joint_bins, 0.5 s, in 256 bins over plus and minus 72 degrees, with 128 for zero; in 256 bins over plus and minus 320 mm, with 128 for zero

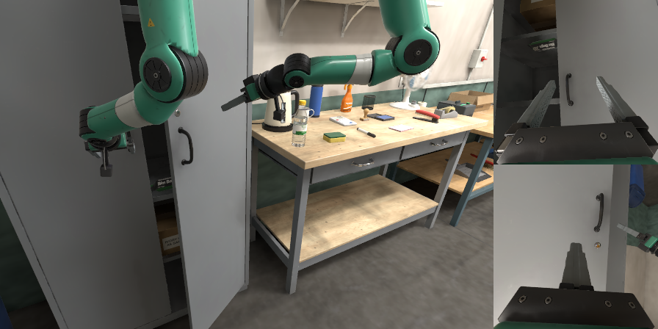R joints -52 -32 119 -39 -33 45, 249 -15 1182, 77 43 -47, -49 87 0, 0. L joints 41 -11 80 -120 43 97, 336 302 1060, 82 -7 -57, 9 100 0, 80. Torso joints 622. Base. Camera -472 280 1363, 81 -41 -43, -45 -90 1

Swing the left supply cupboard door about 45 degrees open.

128 128 128 128 128 128 0 107 137 120 116 114 149 207 128 128 128 128
